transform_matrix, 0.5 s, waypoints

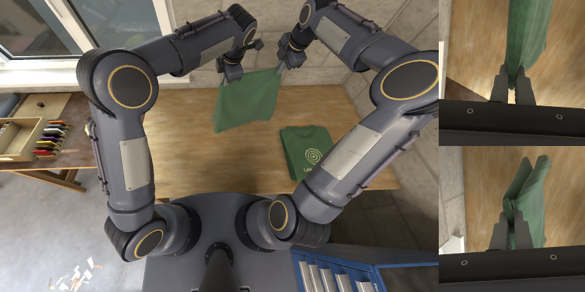R 610 -268 1171, 31 9 -95, -91 -25 -32, 7. L 550 -51 1173, 31 9 -95, -91 -26 -32, 8. Base. Head -2 61. Camera 39 -4 1584, 48 -2 -88, -4 -100 0
right matrix: 0.265 -0.914 0.307 0.610 -0.964 -0.250 0.087 -0.268 -0.003 -0.319 -0.948 1.171; gripper: 0.007
left matrix: 0.269 -0.913 0.308 0.550 -0.963 -0.255 0.085 -0.051 0.001 -0.319 -0.948 1.173; gripper: 0.008
base: 0.000 0.000 0.000
head: -0.042 1.064

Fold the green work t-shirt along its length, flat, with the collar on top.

right matrix: 0.087 -0.938 0.336 0.573 -0.996 -0.081 0.030 -0.284 -0.001 -0.338 -0.941 1.170; gripper: 0.005
left matrix: 0.088 -0.935 0.343 0.554 -0.996 -0.084 0.027 -0.059 0.003 -0.344 -0.939 1.172; gripper: 0.006
base: 0.000 0.000 0.001
head: -0.044 1.063
